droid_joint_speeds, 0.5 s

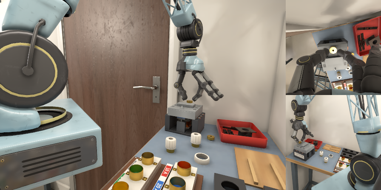R joints -7 20 2 115 -3 42 85, 640 78 143, 6 -2 -100, 27 -96 3, 24, tips 0 -25 176, 30 119 162, 0 22 178, -30 121 160. Torso joints 479. Camera 88 -397 264, 53 83 -17, 84 -54 0

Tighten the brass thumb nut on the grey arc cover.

[0.36, 0.03, 0.38, -0.02, -0.08, 0.03, -1.30, 1.00, 0.000, 0.014, 0.000, 0.000, 0.000, 0.000, 0.000, -0.018, 0.000, 0.000, 0.000, 0.000, 0.000]
